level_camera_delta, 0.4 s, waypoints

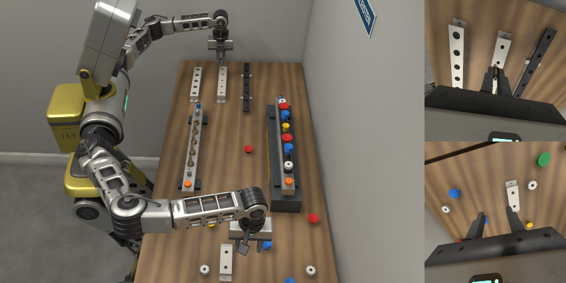R 85 981 561, 0 100 0, -100 0 6, 46. L 23 1012 1514, 0 100 1, 100 0 -6, 10. Base. Camera 1113, -1 71 70, 100 2 0

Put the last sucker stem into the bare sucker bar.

R500500500 L455476341499500500490
